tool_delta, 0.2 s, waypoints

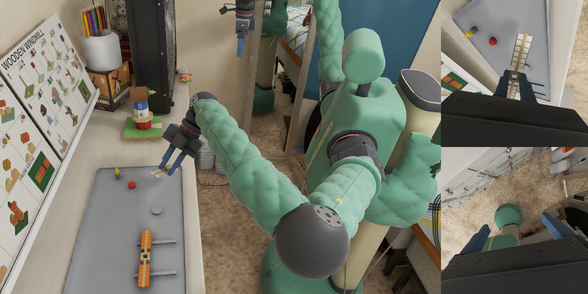R 105 476 1270, 0 100 0, 15 0 99, 110. L -126 630 706, -50 78 -39, 84 31 -45, 21. Base. Camera 1714, 3 61 79, 100 -5 0

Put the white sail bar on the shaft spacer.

R500500500500500500500 L529474479510489510491 B500500500
